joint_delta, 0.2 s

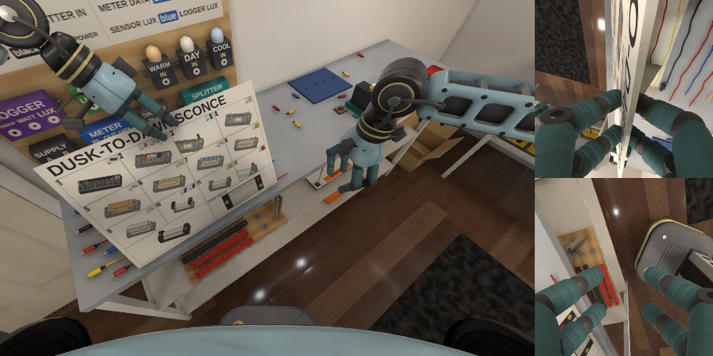R joints 104 55 -104 117 -79 80 40, 413 -173 952, -4 10 -99, -94 -34 0, 34, tips 19 -25 131, 19 25 131, -19 25 131, -19 -25 130. L joints 101 69 -86 109 -63 79 83, 456 202 1064, 8 -50 -86, 75 61 -28, 0, tips 19 5 130, 19 -7 130, -19 -7 130, -19 6 130. Torso joints 674. Base. Head 0 55. Camera 126 1 1363, 57 0 -82, 0 -100 0

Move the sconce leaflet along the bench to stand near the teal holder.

R500501500501500500500499t500500500i500500500m500500500r500500500 L519512507561469495546501t500478486i500535474m500535474r500467474 B500500500
